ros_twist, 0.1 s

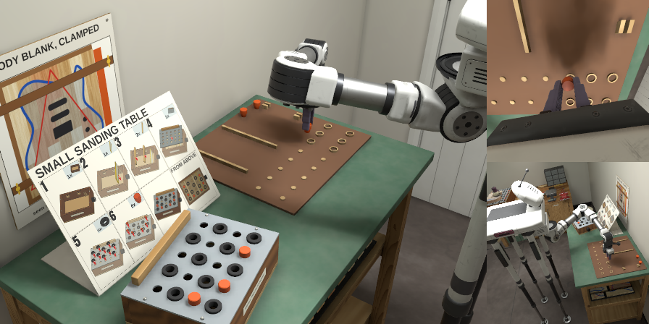R 671 -145 923, 1 0 -100, 20 -98 0, 22. Base. Camera 19 1117 1758, 47 -68 -57, -82 -57 0

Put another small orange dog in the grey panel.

twist: {linear: {x: -0.050, y: 0.235, z: 0.034}, angular: {x: 0.03, y: 0.00, z: -0.01}}
gripper: {position: 0.000}
cmd_vel: {linear: {x: 0.000, y: 0.000}, angular: {z: 0.00}}
